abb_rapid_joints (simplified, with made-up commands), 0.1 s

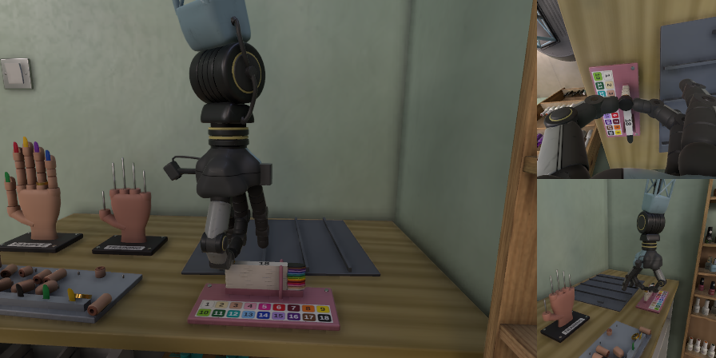R joints 57 37 2 125 -3 18 -30, 349 -427 70, 0 0 -100, 92 -38 0, 18, tips 0 -23 157, 30 95 176, 0 18 160, -30 94 176. Torso joints 540. Base. Camera -134 -397 284, 97 -18 -18, -18 -98 0
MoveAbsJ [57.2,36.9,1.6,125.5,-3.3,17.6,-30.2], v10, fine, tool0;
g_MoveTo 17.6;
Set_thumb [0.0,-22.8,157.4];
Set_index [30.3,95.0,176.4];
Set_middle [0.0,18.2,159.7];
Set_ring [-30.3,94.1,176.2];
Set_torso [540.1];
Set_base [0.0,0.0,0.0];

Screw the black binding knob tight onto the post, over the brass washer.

MoveAbsJ [56.4,37.0,1.0,125.3,-3.2,18.1,-29.4], v40, fine, tool0;
g_MoveTo 2.9;
Set_thumb [0.0,-17.0,155.2];
Set_index [30.3,94.6,176.5];
Set_middle [0.0,7.2,153.8];
Set_ring [-30.3,94.2,176.1];
Set_base [-0.1,0.0,0.0];
